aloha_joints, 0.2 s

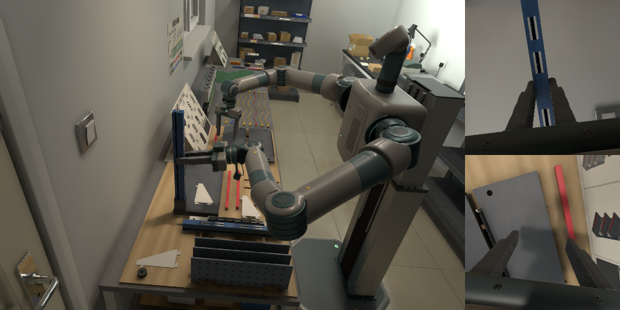R joints 76 58 -83 100 -98 87 -24, 596 -386 90, 0 0 -100, 91 -41 0, 84. L joints 76 36 -92 120 -5 -82 92, 748 129 263, 98 -2 -18, 2 100 0, 24. Torso joints 653. Base. Camera 587 1045 861, -2 -85 -53, -100 -2 7
[1.323, 0.631, -1.601, 2.088, -0.093, -1.438, 1.603, 0.19, 1.333, 1.013, -1.441, 1.750, -1.714, 1.516, -0.412, 0.66, 0.653, 0.000, 0.000, 0.000]

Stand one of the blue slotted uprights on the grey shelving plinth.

[1.292, 0.626, -1.624, 2.066, -0.144, -1.424, 1.630, 0.00, 1.332, 1.012, -1.441, 1.749, -1.715, 1.515, -0.412, 0.66, 0.654, 0.000, 0.000, 0.000]
